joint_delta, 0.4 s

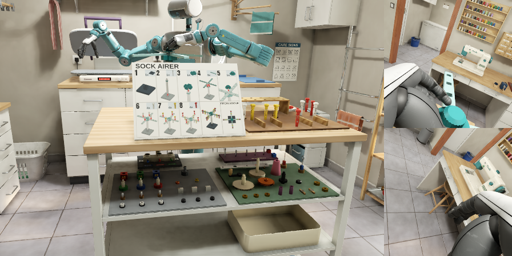R joints 17 66 39 102 71 -104 -3, 389 -551 1132, 0 0 -100, 100 0 0, 96, tips 15 -12 123, 21 106 124, 4 106 125. L joints 57 72 -32 128 97 -46 68, 434 160 1197, -6 -87 -50, -100 8 0, 26, tips 15 -18 124, 15 -75 125, 6 -44 71. Torso joints 319. Base. Camera 1560 1115 1208, -78 -56 -27, -59 81 2

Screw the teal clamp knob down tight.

L515494503496504485507501t500501500i500499500m500500503
